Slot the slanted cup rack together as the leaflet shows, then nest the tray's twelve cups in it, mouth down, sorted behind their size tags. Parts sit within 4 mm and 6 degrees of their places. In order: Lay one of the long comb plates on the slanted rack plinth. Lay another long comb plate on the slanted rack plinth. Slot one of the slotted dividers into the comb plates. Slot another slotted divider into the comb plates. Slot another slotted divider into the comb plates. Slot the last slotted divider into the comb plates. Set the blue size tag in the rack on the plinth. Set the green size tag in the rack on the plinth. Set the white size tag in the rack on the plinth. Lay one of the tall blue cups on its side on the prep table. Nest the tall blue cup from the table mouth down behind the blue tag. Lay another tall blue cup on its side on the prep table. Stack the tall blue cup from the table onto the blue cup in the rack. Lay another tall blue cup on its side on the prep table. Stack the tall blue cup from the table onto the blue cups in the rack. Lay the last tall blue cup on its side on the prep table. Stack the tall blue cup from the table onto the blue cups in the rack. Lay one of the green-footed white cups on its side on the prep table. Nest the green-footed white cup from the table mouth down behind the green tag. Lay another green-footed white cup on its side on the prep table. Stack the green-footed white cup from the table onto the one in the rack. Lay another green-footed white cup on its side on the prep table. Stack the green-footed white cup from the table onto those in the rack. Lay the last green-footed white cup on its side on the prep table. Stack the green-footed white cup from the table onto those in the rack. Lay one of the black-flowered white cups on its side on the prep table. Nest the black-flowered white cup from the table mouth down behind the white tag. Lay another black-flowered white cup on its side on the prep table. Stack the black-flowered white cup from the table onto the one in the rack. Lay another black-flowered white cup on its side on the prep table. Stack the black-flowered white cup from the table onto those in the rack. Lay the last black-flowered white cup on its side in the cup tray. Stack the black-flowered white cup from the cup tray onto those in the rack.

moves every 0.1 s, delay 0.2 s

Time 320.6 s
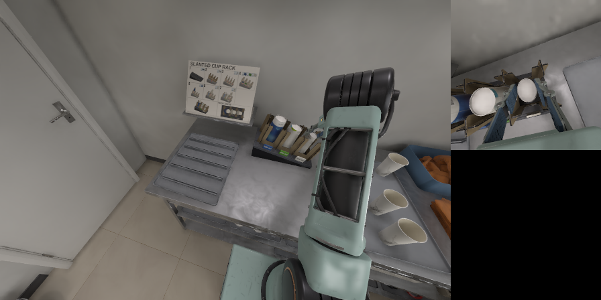C547 R617632404500587550595516472046e559533315 E517547

hold
hold
hold
R500502500500500500531
hold
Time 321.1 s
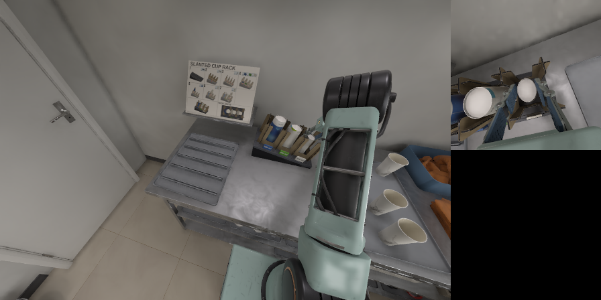C547 R616635405500586550595516472046e560533315 E517547

hold
hold
hold
R500500500
R500499500
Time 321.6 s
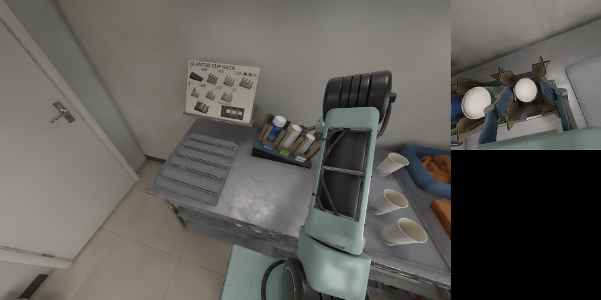C547 R616635405500587550595516472077e560534315 E517547

R501494500
R503486499
R506476496499499500500
R509471492497498499500
R516474481492494497500
R521483468487489495500
